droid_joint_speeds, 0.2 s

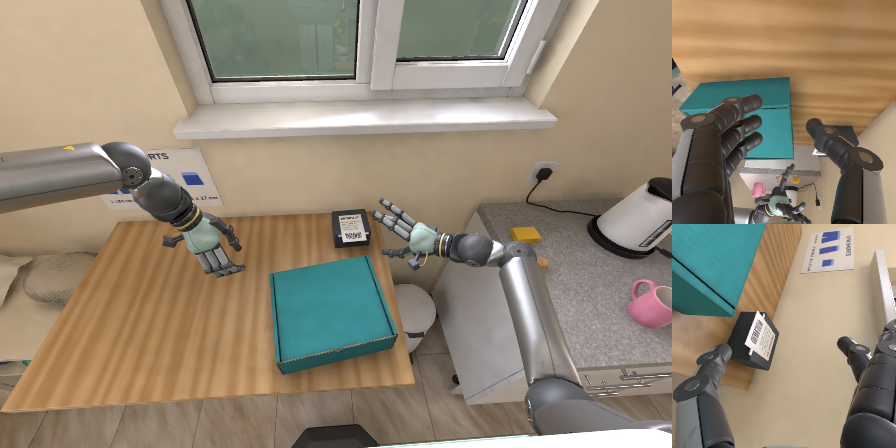R joints 13 21 7 85 -72 -6 17, 608 -164 176, 51 79 -33, 18 28 94, 115, tips 0 -67 145, 23 100 131, 0 65 147, -23 103 129. L joints 103 50 -120 100 -53 17 -39, 538 223 205, 1 -34 -94, 100 0 1, 47, tips 0 33 145, 23 -31 146, 0 -31 147, -23 -31 147. Torso joints 885. Base. Camera 133 -4 769, 66 -4 -75, -6 -100 0

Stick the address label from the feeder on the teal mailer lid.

[0.20, 0.07, -0.11, -0.37, -0.04, 0.13, -0.16, 0.14, 0.000, 0.005, 0.001, 0.000, 0.000, 0.000, 0.000, -0.008, 0.001, 0.000, 0.000, 0.000, 0.00, 0.00, 0.00, 0.00, 0.00, 0.00, 0.00, 0.63, 0.000, 0.000, 0.000, 0.000, 0.000, 0.000, 0.000, 0.000, 0.000, 0.000, 0.000, 0.000, 0.000, 0.000, 0.000, 0.00]
